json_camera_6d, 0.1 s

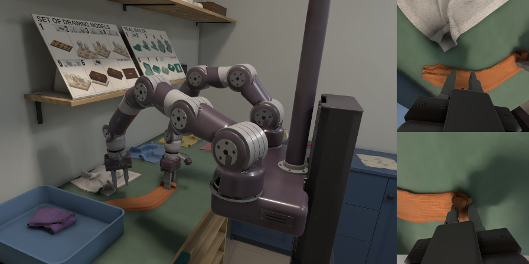R -127 232 1228, -10 97 21, 38 -16 91, 26. L -302 197 1097, -1 91 42, 96 -12 26, 32. Base. Camera 1463, 5 -95 -29
{"right": {"position": [-0.127, 0.232, 1.228], "rotation": [-0.922, -0.170, 0.349, 0.376, -0.161, 0.913], "gripper": 0.026}, "left": {"position": [-0.302, 0.197, 1.097], "rotation": [-0.289, -0.405, 0.868, 0.957, -0.117, 0.264], "gripper": 0.032}, "base": [0.000, 0.000, 0.000]}

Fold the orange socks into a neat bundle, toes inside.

{"right": {"position": [-0.128, 0.233, 1.226], "rotation": [-0.922, -0.166, 0.351, 0.376, -0.161, 0.912], "gripper": 0.022}, "left": {"position": [-0.302, 0.197, 1.097], "rotation": [-0.289, -0.404, 0.868, 0.957, -0.117, 0.264], "gripper": 0.032}, "base": [0.000, 0.000, 0.000]}
